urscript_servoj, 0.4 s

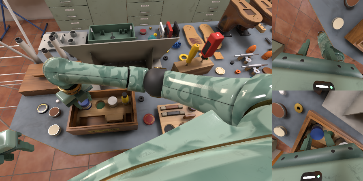R joints 55 -6 -65 76 87 -128 87, 431 72 67, 0 0 -100, 42 -91 0, 41. L joints 69 73 -86 134 98 -96 92, 317 296 104, -2 0 -100, 2 -100 0, 51. Torso joints 350. Base. Head -25 60. Camera 123 -28 570, 46 -21 -86, -42 -91 0
servoj([0.9621, -0.1013, -1.1313, 1.3238, 1.5271, -2.2262, 1.5255]) # right
rq_move(161) # right
servoj([1.2014, 1.2734, -1.5084, 2.3345, 1.7087, -1.6732, 1.6114]) # left
rq_move(137) # left
set_torso([0.350])
set_base([0.000, 0.000, 0.0000])
set_head([-0.4319, 1.0387])

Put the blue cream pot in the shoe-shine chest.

servoj([0.9465, -0.1015, -1.1367, 1.3070, 1.4880, -2.1889, 1.4921]) # right
rq_move(175) # right
